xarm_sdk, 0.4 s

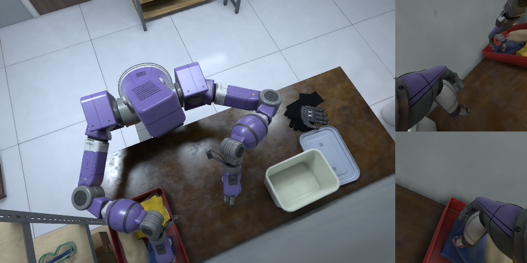R 654 -104 48, 3 6 -100, 99 -12 3, 41, tips 15 19 124, 24 74 125, 6 75 125, -10 40 66. L 518 185 143, 10 -3 -99, -96 25 -11, 44, tips 15 -17 124, 24 -76 125, 7 -76 125, -10 -40 66. Base. Camera 611 31 1200, -33 11 -94, 33 94 0
right.set_servo_cartesian([653.9, -104.3, 48.2, 178.5, -3.7, 83.1])
right.set_gripper_position(359)
right.move_thumb(14.6, 19.0, 124.2)
right.move_index(23.6, 74.4, 125.3)
right.move_middle(6.3, 74.6, 125.3)
right.move_ring(-10.0, 40.1, 66.1)
left.set_servo_cartesian([518.5, 185.4, 143.1, -174.0, -0.1, -104.7])
left.set_gripper_position(388)
left.move_thumb(14.8, -17.4, 124.0)
left.move_index(23.5, -76.0, 125.0)
left.move_middle(6.6, -76.3, 125.3)
left.move_ring(-9.9, -40.1, 66.1)
base.move(0.0, 0.0, 0.0)

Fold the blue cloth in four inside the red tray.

right.set_servo_cartesian([653.5, -105.2, 53.3, 178.5, -3.7, 83.1])
right.set_gripper_position(401)
right.move_thumb(14.6, 16.7, 124.2)
right.move_index(23.6, 76.8, 125.3)
right.move_middle(6.3, 77.0, 125.3)
right.move_ring(-10.0, 40.3, 65.9)
left.set_gripper_position(390)
left.move_thumb(14.8, -17.5, 124.0)
left.move_index(23.5, -76.2, 125.0)
left.move_middle(6.6, -76.4, 125.2)
left.move_ring(-9.9, -40.1, 66.2)
base.move(-0.2, -0.1, 0.0)
